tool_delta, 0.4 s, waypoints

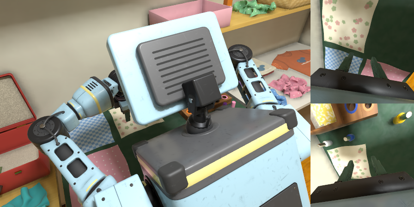R -17 612 774, -8 98 16, 45 18 -88, 52. L -181 610 690, -8 98 16, 45 18 -88, 53. Base. Camera 762, -4 63 78, 100 7 0

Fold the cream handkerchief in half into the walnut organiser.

R495405609482499501500 L494403610481500500500 B500500500
